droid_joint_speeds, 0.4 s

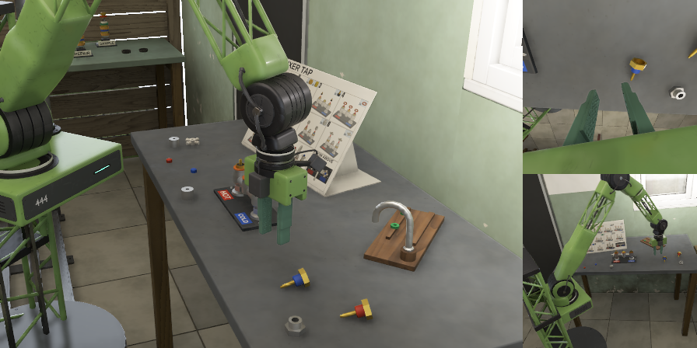R joints 8 35 110 0 34 -74, 787 -106 73, 0 0 -100, 92 -40 0, 38. Torso joints 563. Base. Camera 1212 -977 616, -42 81 -40, 89 46 0

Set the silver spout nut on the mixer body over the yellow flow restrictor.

[0.19, 0.20, -0.39, 0.01, 0.19, -0.45, 0.63, 0.000, 0.000, 0.000, 0.000]
